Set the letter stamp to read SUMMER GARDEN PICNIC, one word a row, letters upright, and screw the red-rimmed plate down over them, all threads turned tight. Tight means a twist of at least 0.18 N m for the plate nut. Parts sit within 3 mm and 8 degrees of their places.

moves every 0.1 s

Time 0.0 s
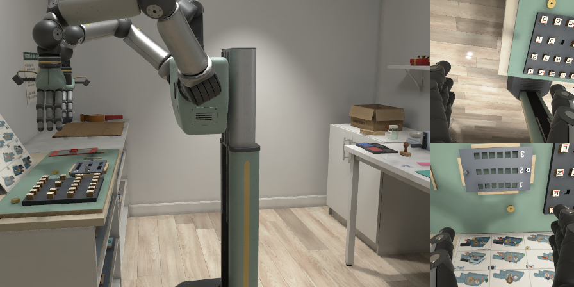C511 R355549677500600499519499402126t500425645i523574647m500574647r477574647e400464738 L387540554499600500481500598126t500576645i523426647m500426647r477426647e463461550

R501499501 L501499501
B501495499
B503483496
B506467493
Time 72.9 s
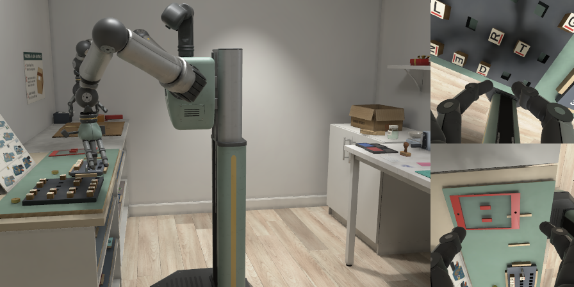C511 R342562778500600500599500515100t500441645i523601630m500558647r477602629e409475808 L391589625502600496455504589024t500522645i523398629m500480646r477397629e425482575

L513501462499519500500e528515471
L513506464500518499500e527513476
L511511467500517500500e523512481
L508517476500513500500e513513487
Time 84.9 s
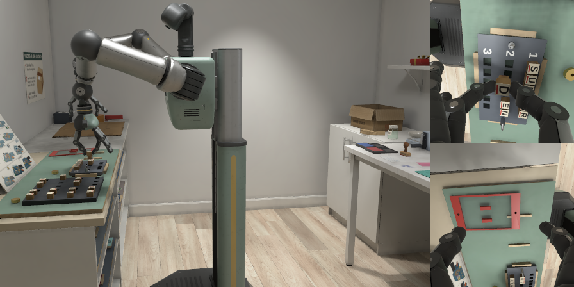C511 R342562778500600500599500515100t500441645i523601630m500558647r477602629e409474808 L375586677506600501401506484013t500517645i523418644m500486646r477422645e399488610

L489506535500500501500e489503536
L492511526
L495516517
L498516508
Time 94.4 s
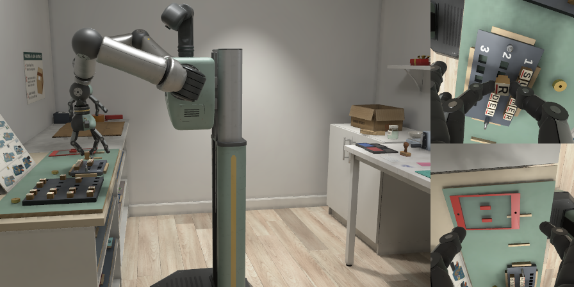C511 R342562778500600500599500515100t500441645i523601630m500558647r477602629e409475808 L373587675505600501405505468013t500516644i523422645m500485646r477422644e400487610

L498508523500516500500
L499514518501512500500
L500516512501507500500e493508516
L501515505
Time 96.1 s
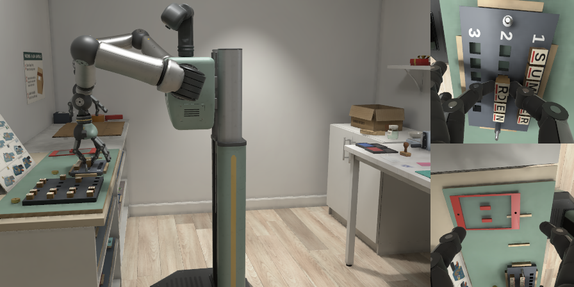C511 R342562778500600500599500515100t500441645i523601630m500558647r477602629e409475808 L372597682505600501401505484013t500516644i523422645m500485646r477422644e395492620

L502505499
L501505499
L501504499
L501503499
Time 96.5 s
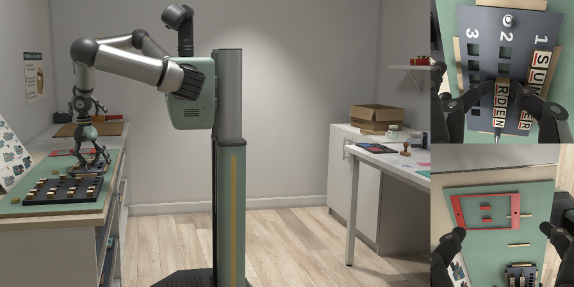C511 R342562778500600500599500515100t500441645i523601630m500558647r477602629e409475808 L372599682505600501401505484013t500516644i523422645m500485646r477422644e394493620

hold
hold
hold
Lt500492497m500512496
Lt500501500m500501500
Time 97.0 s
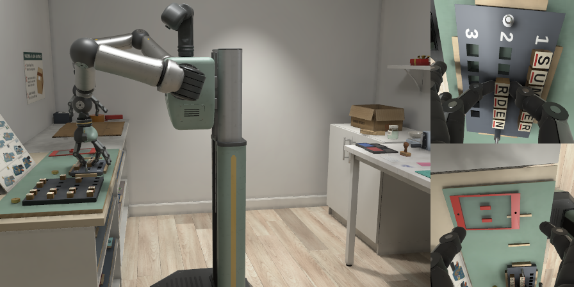C511 R342562778500600500599500515100t500441645i523601630m500558647r477602629e409475808 L372600682505600501401505484014t500516644i523422645m500485646r477422644e394494620

L501498500m500499500
Lt500501500
Lt500501500
L501497499t500501500i500498499m500499500r500498499
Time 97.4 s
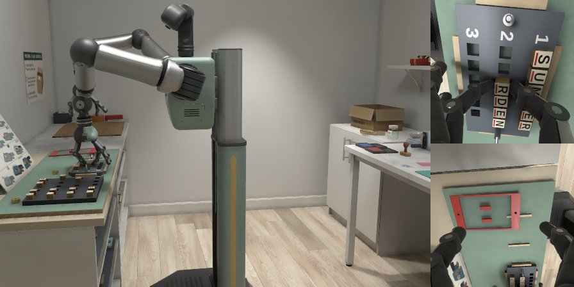C511 R342562778500600500599500515100t500441645i523601630m500558647r477602629e409475808 L372599682505600501401505484017t500518645i523422645m500483647r477422644e394494621

L501490499t500503500m500497500
L501482497t500503500
L498477487i500495498r500495498
L494476475i500488493r500487493
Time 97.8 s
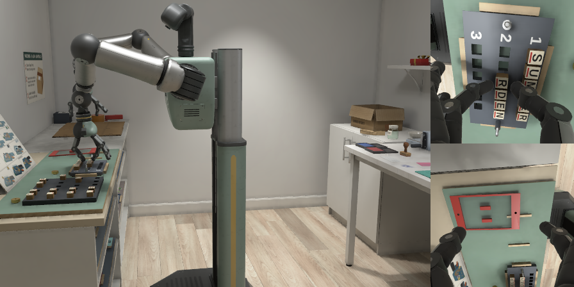C511 R342562778500600500599500515100t500441645i523601630m500558647r477602629e409475808 L372593680505600500401505484023t500521645i523419644m500480647r477419643e396490618

L490483462t500501500i500486492r500484491
L487492452i500487491r500484490e513492471
L485497448i500489492r500489492
L485498449i500491493r500494495
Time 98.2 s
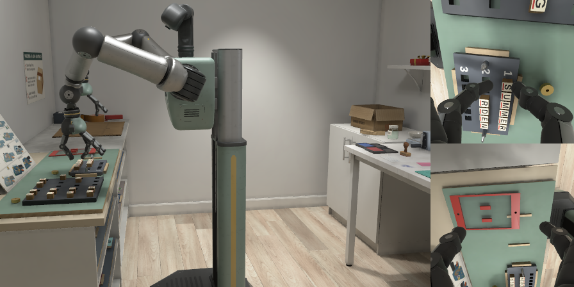C511 R342562778500600500599500515100t500441645i523601630m500558647r477602629e409475808 L366588661505600501401505484024t500522645i523404634m500480647r477401632e402486605

L486499449r500497497
L486500448m500499500r500497497
L486500448r500497497
L485499448i500499499r500496496e510500483
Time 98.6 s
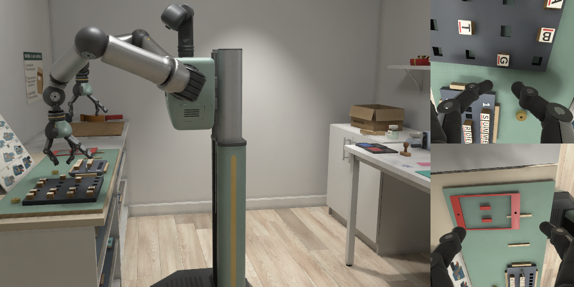C511 R342562778500600500599500515100t500441645i523601630m500558647r477602629e409475808 L359588639505600501401505484024t500522645i523398630m500480647r477401632e407487594

L485500449e508500487
L486501452e506507486
L488506458e503514487
L490511464500500500500e500515491
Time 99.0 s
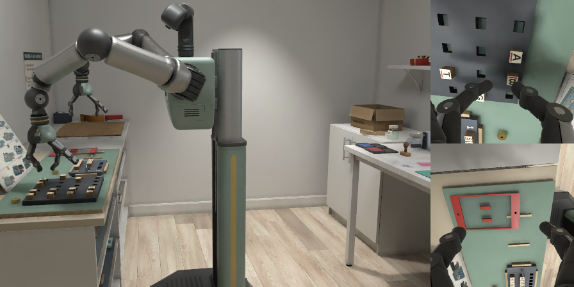C511 R342562778500600500599500515100t500441645i523601630m500558647r477602629e409475808 L352590619505600501401505484025t500522645i523398629m500479647r477400632e411489587

L494517477e497515496
L498521488e495518497
L500519496e495518497
L501514499e496515498
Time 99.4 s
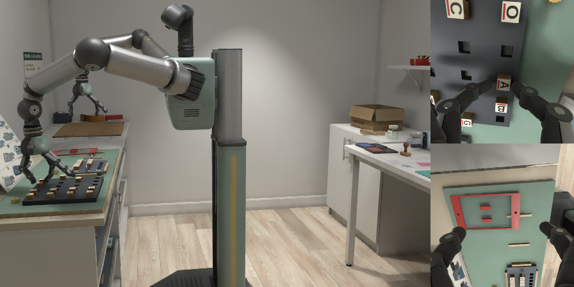C511 R342562778500600500599500515100t500441645i523601630m500558647r477602629e409475808 L350598612505600501401505484025t500522645i523398629m500479647r477400632e410496584

L502507500
hold
L501499500
hold
L501500500t500499500m500502500r500497497
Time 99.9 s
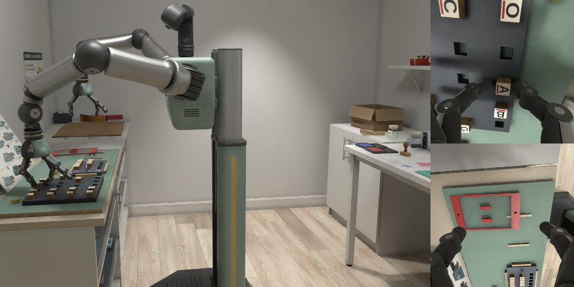C511 R342562778500600500599500515100t500441645i523601630m500558647r477602629e409475808 L350600612505600501401505484025t500522645i523398629m500479647r477400632e409498584

Lt500495500m500505500
L500500501
Lt500495500m500505500
L501499500t500500501m500505500
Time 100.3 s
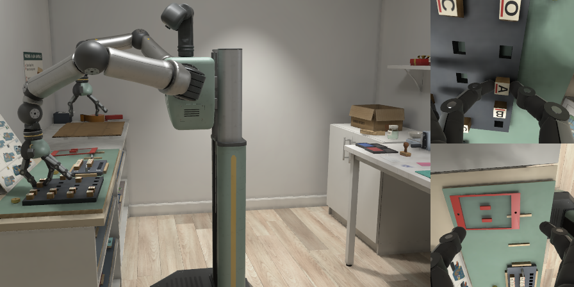C511 R342562778500600500599500515100t500441645i523601630m500558647r477602629e409475808 L350600612505600501401505484017t500518645i523398629m500483647r477401632e409498584

L502492499t500497499m500505498r500497497
L502484500t500494497i500504503m500509496r500499499
L503475505t500490497i500506505m500511496r500501500
L505470512t500490497i500506505m500512496r500501501
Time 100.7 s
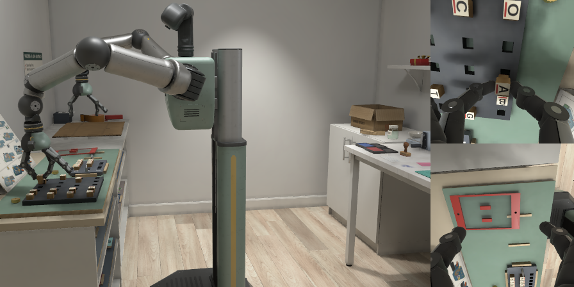C511 R342562778500600500599500515100t500441645i523601630m500558647r477602629e409475808 L351592613505600501401505484015t500517645i523402632m500485646r477404635e410495584

L510474526t500490497i500506504m500513496r500501501
L515482540i500506505m500515494r500501500
L517492546t500490496i500507505m500517493r500501501
L518497547
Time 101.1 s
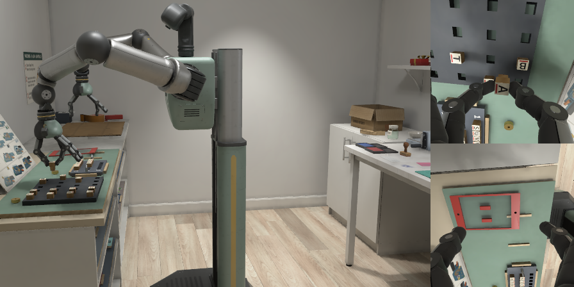C511 R342562778500600500599500515100t500441645i523601630m500558647r477602629e409475808 L357586630505600500401505484014t500516645i523409638m500485647r477405636e410490587

L518500548t500488495i500505503m500519492r500505503e488498519
L518500549t500487495i500505503m500520491r500503502e487497522
L518499548i500505503m500521490r500503502
L518499547t500486494i500505503m500522490e487495526
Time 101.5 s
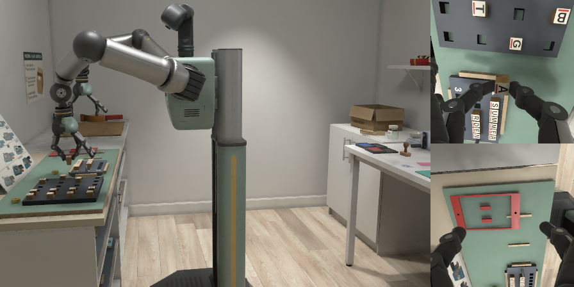C511 R342562778500600500599500515100t500441645i523601630m500558647r477602629e409475808 L364586652505600500401505484013t500516645i523414641m500485646r477411640e405489596

L518500546t500485493i500505502m500523489r500498499e489490530
L517500544e489494530
L515503539i500504502m500524489r500499499
L513506533i500504502
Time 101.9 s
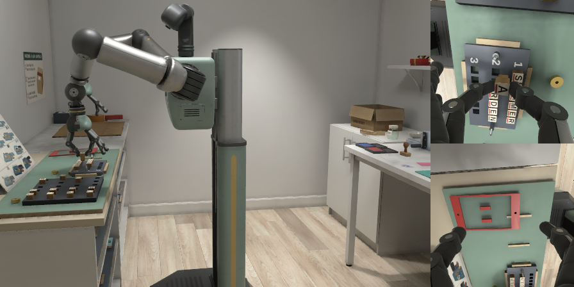C511 R342562778500600500599500515100t500441645i523601630m500558647r477602629e409475808 L371587670505600500401505484013t500516644i523419643m500485646r477411640e400487608

L510512524
L507516516t500485494r500504502
L504516507
L502513501r500505503
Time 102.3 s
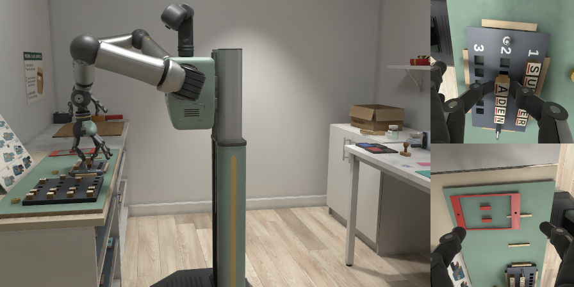C511 R342562778500600500599500515100t500441645i523601630m500558647r477602629e409475808 L373594677505600501401506484013t500516644i523422645m500485646r477414641e396491614

L501507499500500501500r500505503
hold
hold
hold
L501499499501500499500
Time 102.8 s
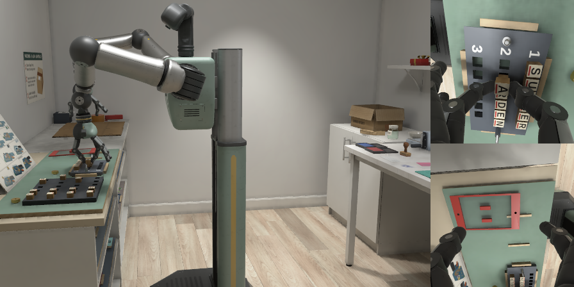C511 R342562778500600500599500515100t500441645i523601630m500558647r477602629e409475808 L373595677505600501401505484013t500516644i523422645m500485646r477418644e396493614

L501501499502500498500
L500502499
L500502499
L501502500
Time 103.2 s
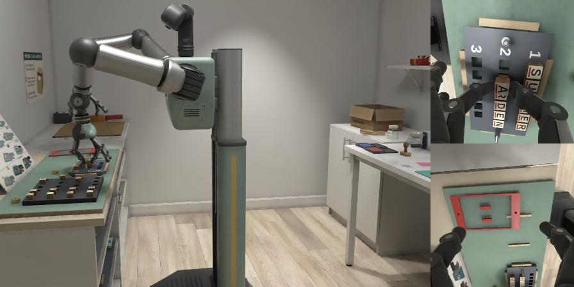C511 R342562778500600500599500515100t500441645i523601630m500558647r477602629e409475808 L373596676507600502402507484013t500516644i523422645m500485646r477418644e396494613

L502503500
L502503499
L501504499
L501504499
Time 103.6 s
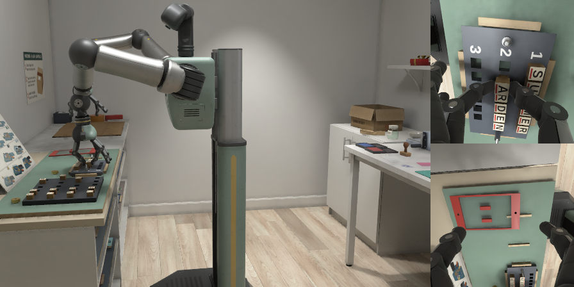C511 R342562778500600500599500515100t500441645i523601630m500558647r477602629e409475808 L373597677507600502402507484013t500516644i523422645m500485646r477418644e395495613

L501504499
L502504499
L502503499
L501502499
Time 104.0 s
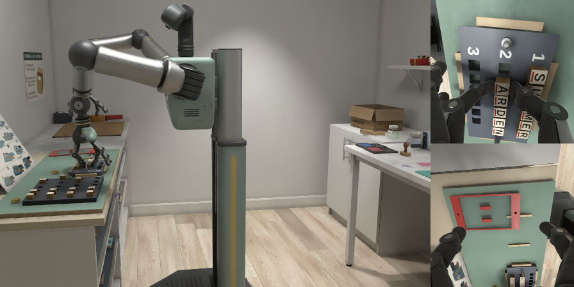C511 R342562778500600500599500515100t500441645i523601630m500558647r477602629e409475808 L373599676507600502402507484013t500516644i523422645m500485646r477418644e395496613

hold
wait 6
Lm500523489
L501499500t500493498m500512496
Lt500501500m500501500
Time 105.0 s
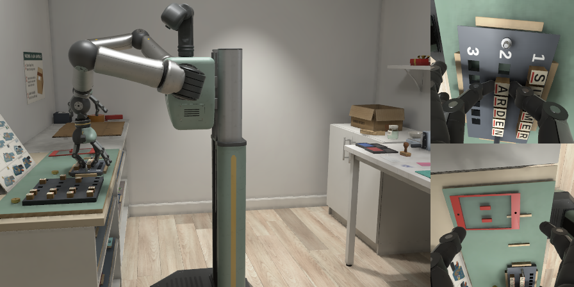C511 R342562778500600500599500515100t500441645i523601630m500558647r477602629e409475808 L373600677506600502402507484013t500516645i523422645m500485646r477418644e395496614

L501498499m500499500
Lt500501500
Lm500500499
L501497500t500501500m500499500
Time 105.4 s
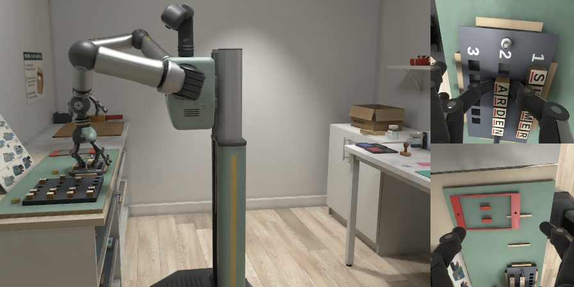C511 R342562778500600500599500515100t500441645i523601630m500558647r477602629e409475808 L373599676507600502402507484017t500518645i523422645m500483647r477418644e395496613

L501489499t500504500m500497500
L501481497t500504499m500497499
L498477485i500496498m500497500r500496498
L493477472t500502500i500487493m500499500r500489493
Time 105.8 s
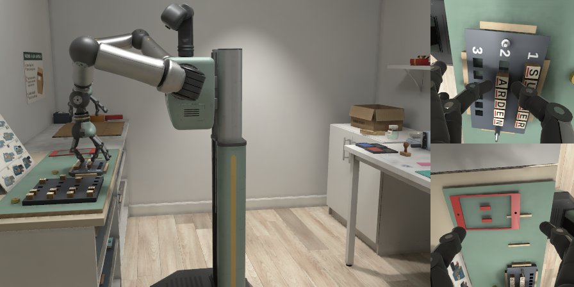C511 R342562778500600500599500515100t500441645i523601630m500558647r477602629e409475808 L372593674506600502402507484023t500521644i523421645m500480646r477418644e397492611

L490484458i500483490r500488493
L487492449i500484490r500489493
L487498446499500501500i500488492r500490492
L487501448i500492493r500493494e514497476
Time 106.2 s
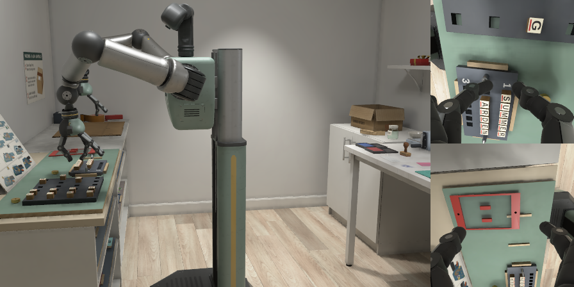C511 R342562778500600500599500515100t500441645i523601630m500558647r477602629e409475808 L367588654506600502401506484025t500522645i523403634m500480647r477404635e404490597

L488505454i500495496r500496497
L491510462i500497497r500497497
L494517473r500496497
L497521485499500501500r500495496
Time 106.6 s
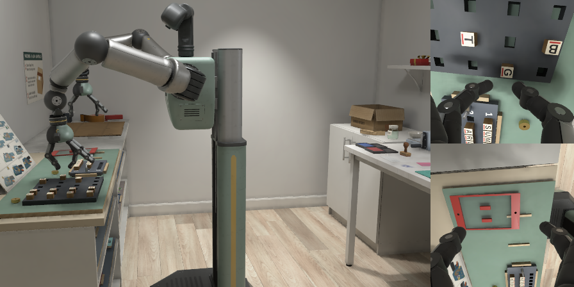C511 R342562778500600500599500515100t500441645i523601630m500558647r477602629e409475808 L362593638505600502401506484025t500522645i523399631m500480647r477402633e408491590

L499520493i500498498
L501515498i500498498
L502508500
hold
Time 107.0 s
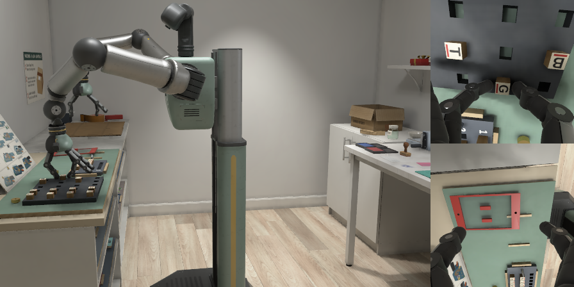C511 R342562778500600500599500515100t500441645i523601630m500558647r477602629e409475808 L361600636505600501401505484025t500522645i523402633m500480647r477399630e406495589

Li500498498
hold
Lt500499500i500494495m500502500
L501500499t500495500m500505500
hold
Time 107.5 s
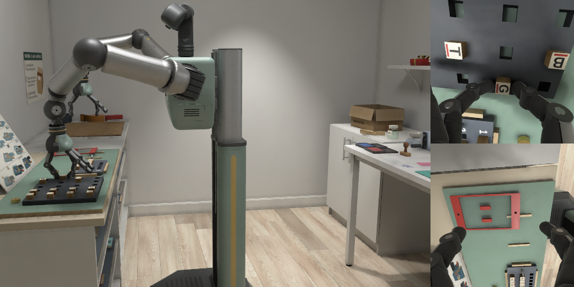C511 R342562778500600500599500515100t500441645i523601630m500558647r477602629e409475808 L361600636505600501401505484022t500521645i523400632m500481647r477399630e406495589

Lm500505500
L501499500t500495500i500499499m500505500
L501492500t500498499m500505498
L501483501t500492497i500503502m500513494r500501501
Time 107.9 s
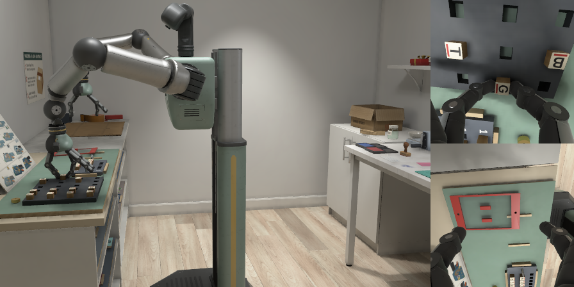C511 R342562778500600500599500515100t500441645i523601630m500558647r477602629e409475808 L361599636505600501401505484016t500518645i523398629m500484647r477399630e407495589

L503474506t500487494i500506505m500522489r500505504
L506470513t500485493i500506505m500522489r500508506
L511475528t500484494i500506505m500522490r500507506e497485515
L515484541t500485494i500506505r500507505e491489522
